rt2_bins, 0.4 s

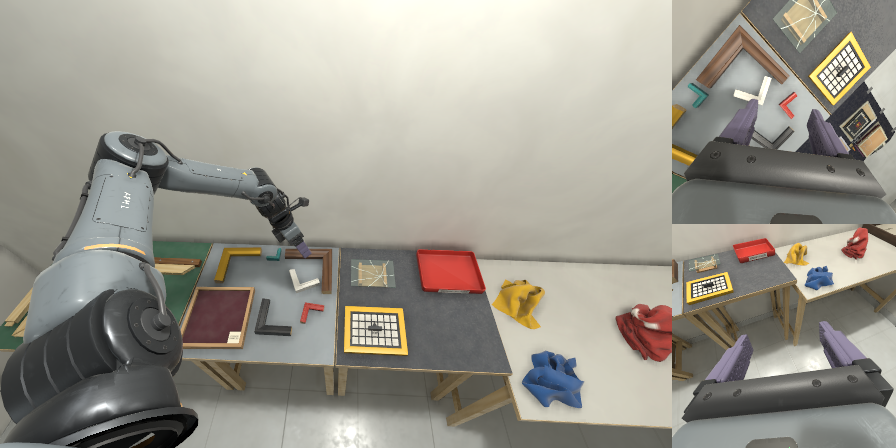R 382 -227 268, 68 52 -52, 67 -73 14, 94. L 352 630 293, 28 -15 -95, 8 -98 18, 70. Base. Head 63 49. Camera 196 70 1052, 30 59 -75, 89 -45 0

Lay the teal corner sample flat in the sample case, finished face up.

0 128 128 128 128 128 128 0 111 177 134 148 135 209 65 128 128 128 128 128
